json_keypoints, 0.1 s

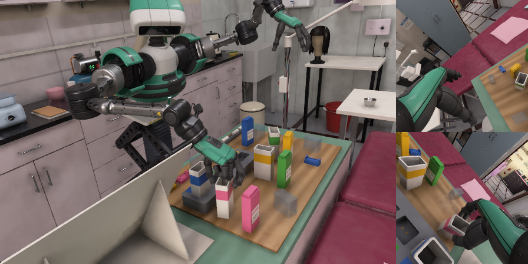R 628 -378 111, 1 0 -100, 95 32 1, 47, tips 15 16 124, 23 78 126, 6 78 125, -10 40 66, -21 39 59. L 584 168 365, 1 -1 -100, -100 0 -1, 96, tips 15 12 123, 21 -106 124, 4 -106 125, -13 -107 122, -28 -104 102. Base. Camera 997 -918 546, -58 71 -40, 79 60 -9
{"right": {"points": [626.8, -377.7, 231.0, 595.8, -388.9, 110.8, 659.6, -367.5, 111.2], "thumb": [15.1, 15.9, 124.2], "index": [23.3, 78.1, 125.6], "middle": [6.3, 78.2, 125.5], "ring": [-9.7, 40.0, 65.8], "little": [-21.5, 39.2, 59.5]}, "left": {"points": [583.4, 168.6, 484.8, 526.1, 167.9, 364.5, 642.1, 167.8, 365.1], "thumb": [15.1, 12.0, 123.1], "index": [21.1, -105.7, 124.2], "middle": [4.0, -106.3, 125.3], "ring": [-12.5, -106.9, 121.6], "little": [-28.1, -104.4, 102.2]}, "base": [0.0, 0.0, 0.000]}

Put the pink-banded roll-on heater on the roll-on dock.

{"right": {"points": [627.0, -378.1, 229.8, 599.0, -388.3, 109.5, 657.3, -368.9, 110.0], "thumb": [15.0, 19.1, 124.2], "index": [23.3, 77.1, 125.6], "middle": [6.3, 75.6, 125.5], "ring": [-9.7, 40.8, 65.9], "little": [-21.1, 39.3, 58.7]}, "left": {"points": [583.3, 168.7, 484.8, 525.9, 168.0, 364.5, 641.9, 167.9, 365.2]}}
